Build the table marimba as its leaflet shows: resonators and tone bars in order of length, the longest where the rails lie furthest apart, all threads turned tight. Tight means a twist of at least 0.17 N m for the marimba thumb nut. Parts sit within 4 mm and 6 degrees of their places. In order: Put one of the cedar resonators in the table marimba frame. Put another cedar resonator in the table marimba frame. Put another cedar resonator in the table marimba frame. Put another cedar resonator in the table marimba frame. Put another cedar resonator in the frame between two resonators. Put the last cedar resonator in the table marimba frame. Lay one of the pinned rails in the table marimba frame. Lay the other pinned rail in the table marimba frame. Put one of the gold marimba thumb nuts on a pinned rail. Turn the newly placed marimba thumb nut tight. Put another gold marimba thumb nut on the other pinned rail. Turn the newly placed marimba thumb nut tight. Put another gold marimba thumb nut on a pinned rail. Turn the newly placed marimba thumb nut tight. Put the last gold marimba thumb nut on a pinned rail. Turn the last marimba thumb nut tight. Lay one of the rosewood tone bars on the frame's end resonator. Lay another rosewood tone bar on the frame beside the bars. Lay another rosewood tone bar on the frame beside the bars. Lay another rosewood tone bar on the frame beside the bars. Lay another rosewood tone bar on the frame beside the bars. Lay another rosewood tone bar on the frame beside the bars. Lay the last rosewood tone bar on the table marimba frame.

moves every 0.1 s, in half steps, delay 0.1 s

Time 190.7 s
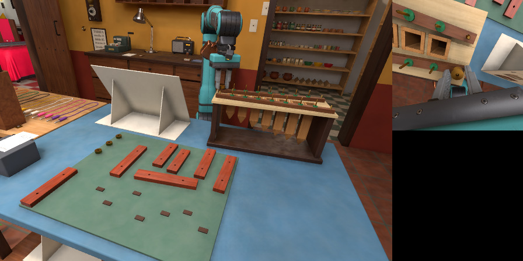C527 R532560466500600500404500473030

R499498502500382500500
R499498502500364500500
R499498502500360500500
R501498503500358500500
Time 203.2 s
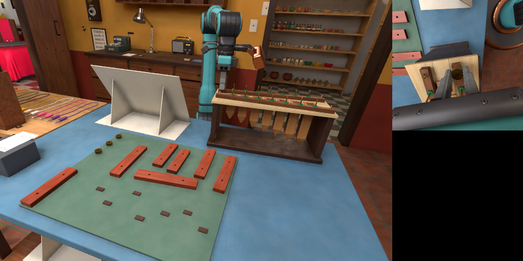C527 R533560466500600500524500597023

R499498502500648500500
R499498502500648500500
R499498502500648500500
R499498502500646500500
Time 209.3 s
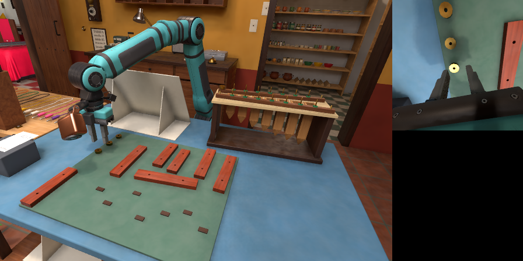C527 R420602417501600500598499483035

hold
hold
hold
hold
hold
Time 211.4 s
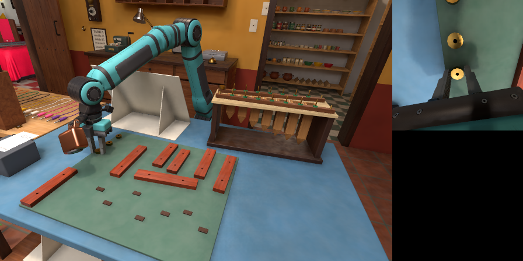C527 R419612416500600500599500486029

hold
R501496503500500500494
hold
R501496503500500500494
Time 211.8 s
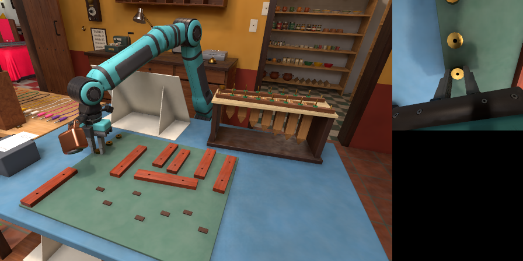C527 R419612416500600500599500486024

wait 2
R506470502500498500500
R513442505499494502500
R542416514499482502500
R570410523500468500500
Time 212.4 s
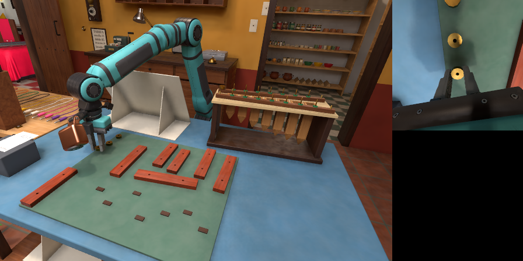C527 R419607416500600500599500488024

R595420531500456500500
R605432533500450500500
R609440534500450500500
R612444533501450498500
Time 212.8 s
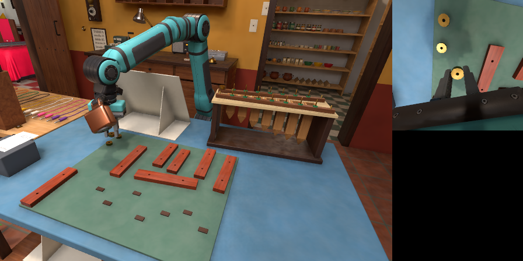C527 R434595420499600500599501512024

R612444533501450498500
R612446533501448498500
R612446531501448498500
R612446533501448498500
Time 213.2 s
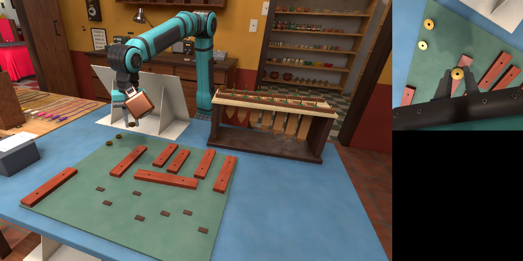C527 R452586425499600500592501540024

R612446533501448498500
R612444533500448500500
R611446535500448500500
R611446535500450500500
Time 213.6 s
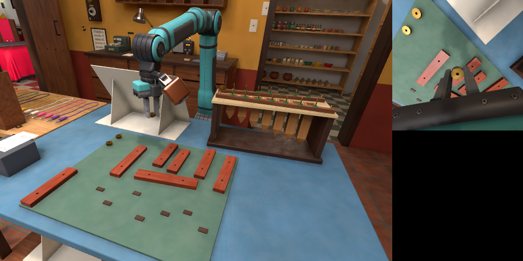C527 R469578430499600500576501565024

R609448534501450498500
R608448536501450498500
R608448538501448498500
R609448539501448498500
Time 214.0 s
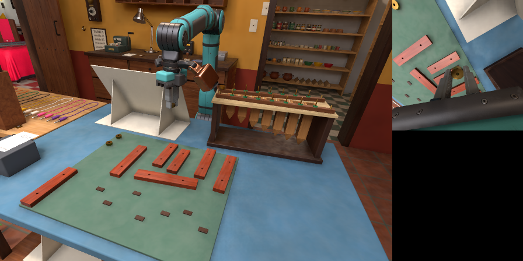C527 R487570436499600500555501584024

R609448539501448498500
R608448538501448498500
R608448538501448498500
R608448538501448498500
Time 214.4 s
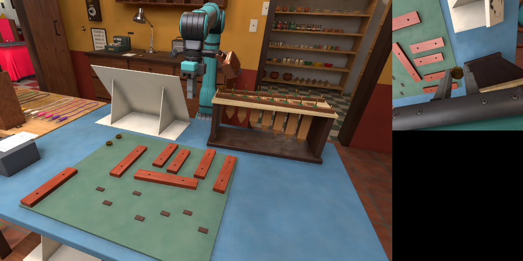C527 R504561442499600500528500596024

R608450536501448498500
R606456536501450498500
R593476530501456498500
R574498525500466500500
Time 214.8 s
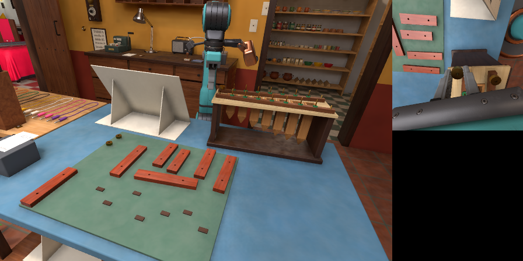C527 R522554447500600500499500600024

R545508516500478500500
R522506509
hold
R502498501501500498500
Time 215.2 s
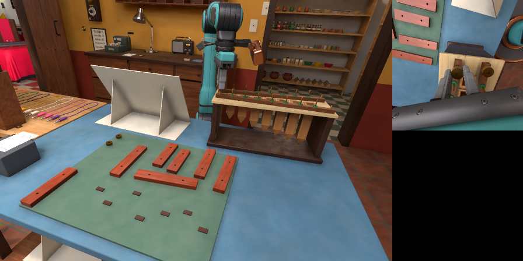C527 R529555450499600500487500599024

hold
hold
R499502502
R500506504
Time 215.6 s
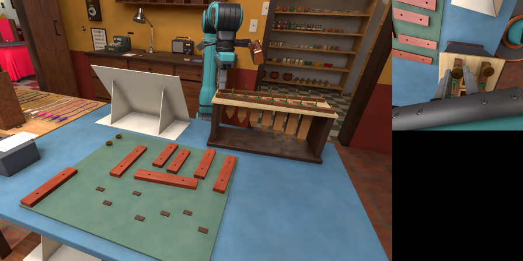C527 R529555449500600500487500599024

R500510504
R501510503
R499510502
R499510502
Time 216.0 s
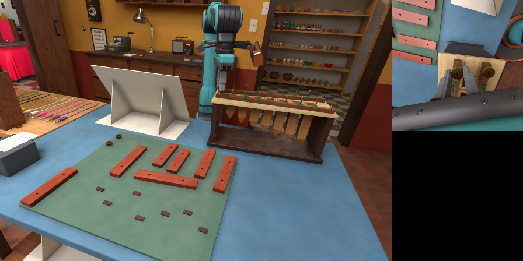C527 R529557450500600500487500599024

R499510502
R499510502
R499508502
R499508502
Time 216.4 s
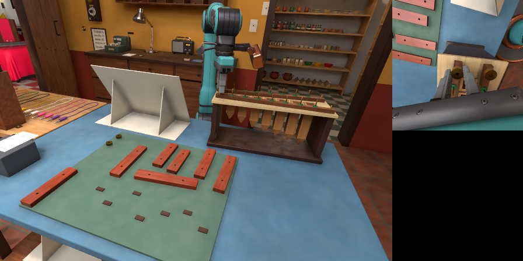C527 R529559450500600500487500599024

hold
hold
hold
R502502501500546500500
R502502501500594500500
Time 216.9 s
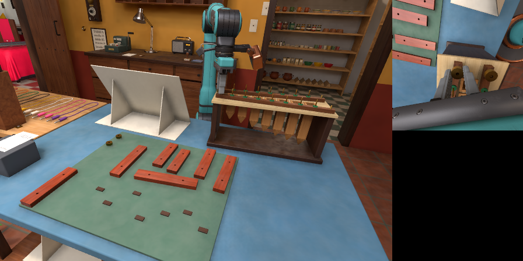C527 R529559450500600500487500599024

R500502500500632500500
R500500500500644500500
R500500500497648501500
R500500500497648501500
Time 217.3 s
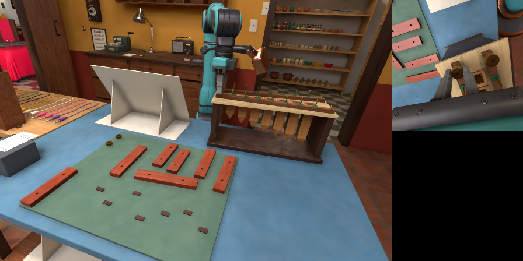C527 R529559450500600501544499590024

R499500502497650501500
R499500502498650499500
R499500502500650500500
R499500502500650500500
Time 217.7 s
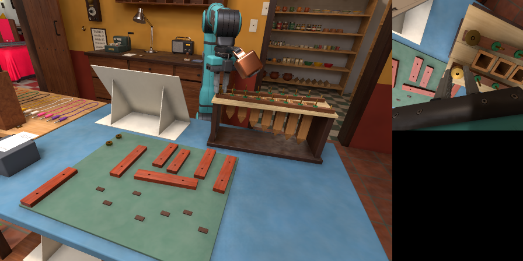C527 R529559449500600500596500527023

R499500502499648502500
R499500502499650502500
R501500503499650502500
R501500503500650500500
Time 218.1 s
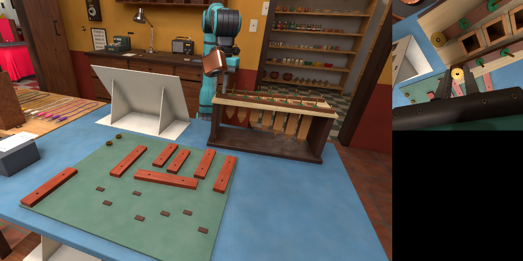C527 R529559449500600500585500447023

R501500503500648500500
R501500503500648500500
R501498503502650501500
R501498503502650501500
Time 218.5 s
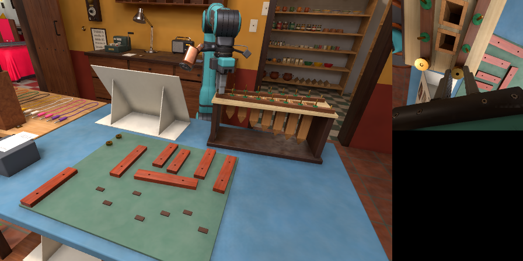C527 R529559450500600499517499401023

R501498503501648498504
R501498503501648498500
R501498503501646498500
R501498503501640498500
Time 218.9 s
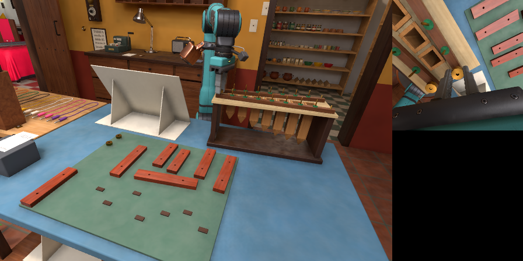C527 R529559450500600499438499422023

R501498503501602498500
hold
hold
hold
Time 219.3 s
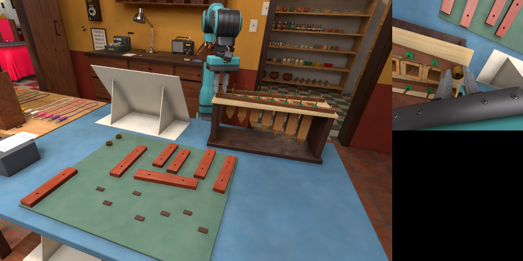C527 R529559450500600500403500474023

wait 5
R499500502
hold
hold
R499500502500502500510
R499500502500502500507
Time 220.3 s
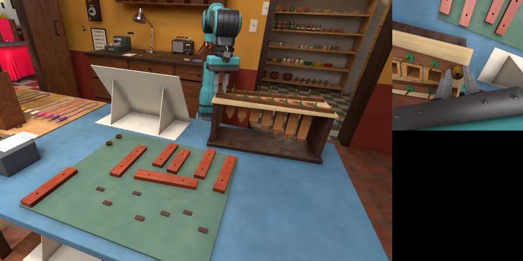C527 R529559450500600500403500476023

hold
hold
R500498504500480500500
R501498503500438500500
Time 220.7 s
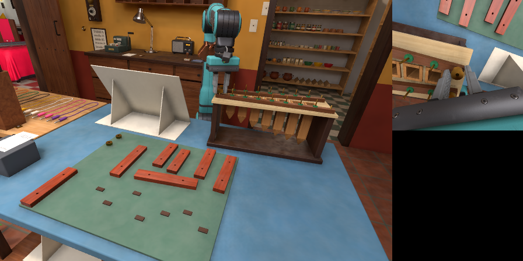C527 R529560450500600500403500477030

R501498503500396500500
R499498502500370500500
R499498502500360500500
R499496502500358500500
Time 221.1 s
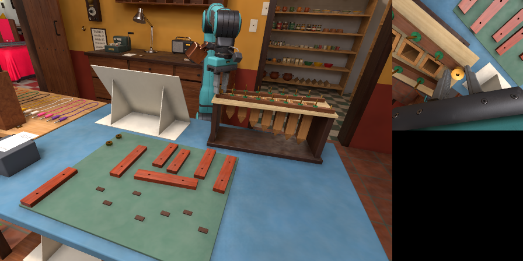C527 R529560450500600500429500429030

R499496502500358500500
R499498502498358499500
R501498503498358499500
R501498503498358499500
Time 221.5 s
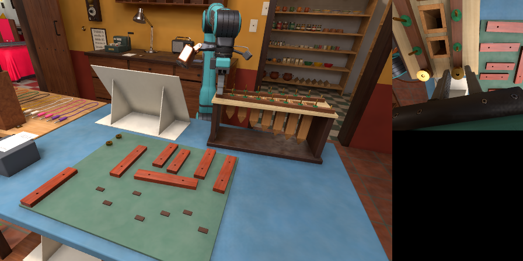C527 R529560450500600501502501400030

R501498503497358501500
R499498502498358499500
R499498502498358499500
R499498502500358500500
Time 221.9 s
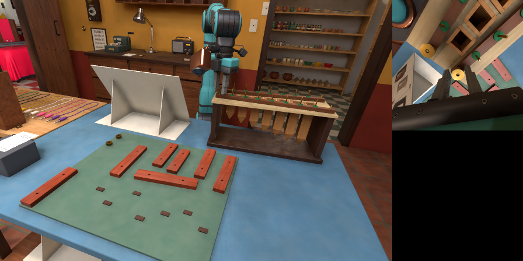C527 R529560450500600500574500432030

R499498502500358500500
R499498502500358500500
R499498502498358499500
R499498502499358497500
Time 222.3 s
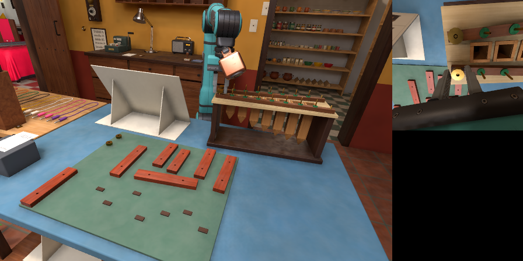C527 R529560450499600500600501506030

R501498503501356498500
R500498500501356498500
R500498500500358500500
R499498502500358500500
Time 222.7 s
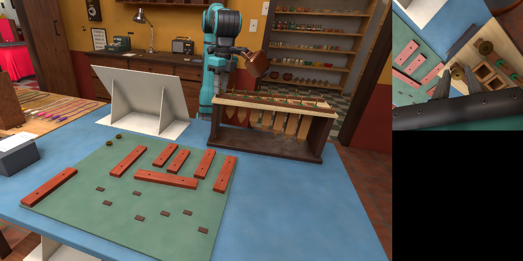C527 R529560450500600500564500577030

R499498502500358500500
R501498503500358500500
R499498502500358500500
R499498502502358501500
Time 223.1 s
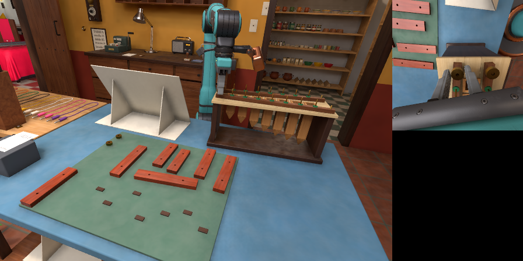C527 R529560450500600499489501599030

R499498502502358501500
R500498500502368501500
R502498501500406500500
hold
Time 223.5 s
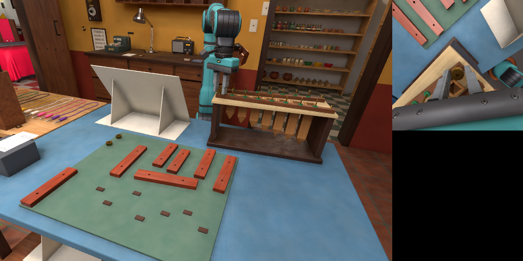C527 R529560450500600500423500563030

hold
hold
hold
R499498502500500500494
hold
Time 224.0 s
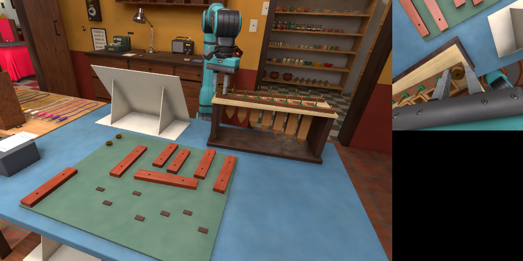C527 R529560450500600500415500552030

R499498502500500500494
R499498502500500500494
hold
R499498502500500500494
hold
R499498502500528500500
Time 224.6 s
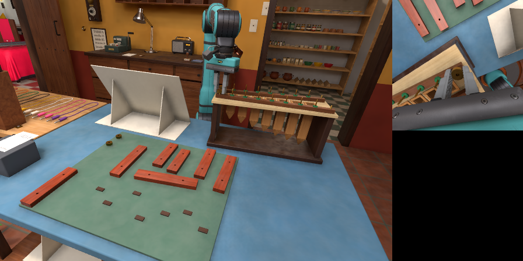C527 R529560450500600500415500552023

R499498502500572500500
R499498502500612500500
R499498502500634500500
R499498502500640500500
